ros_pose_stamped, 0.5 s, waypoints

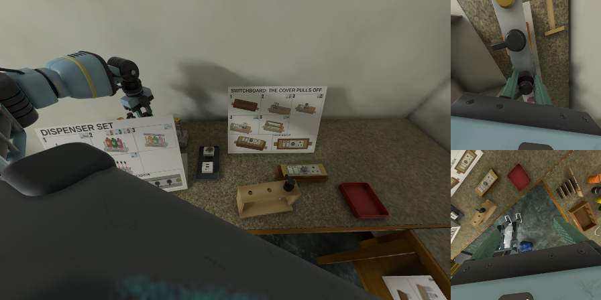R 438 -358 499, 0 0 -100, 0 -100 0, 110. L 488 580 154, 1 2 -100, 100 -2 1, 31. Base. Head 25 50. Camera 142 33 584, 58 27 -77, 42 -91 0
right_pose: {position: {x: 0.4383, y: -0.3576, z: 0.4988}, orientation: {x: 1.000, y: -0.001, z: 0.001, w: 0.000}}
right_gripper: {position: 0.1100}
left_pose: {position: {x: 0.4885, y: 0.5803, z: 0.1539}, orientation: {x: -0.715, y: -0.699, z: -0.010, w: 0.003}}
left_gripper: {position: 0.0306}
base: {forward: 0.0000, left: 0.0000, turn_left: 0.000}
head: {pan: 0.437, tilt: 0.874}

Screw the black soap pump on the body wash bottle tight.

right_pose: {position: {x: 0.4379, y: -0.3578, z: 0.4982}, orientation: {x: 1.000, y: -0.001, z: 0.001, w: 0.000}}
left_pose: {position: {x: 0.4886, y: 0.5790, z: 0.1536}, orientation: {x: -0.976, y: -0.216, z: -0.004, w: -0.003}}
left_gripper: {position: 0.0000}
base: {forward: -0.0001, left: 0.0001, turn_left: 0.000}
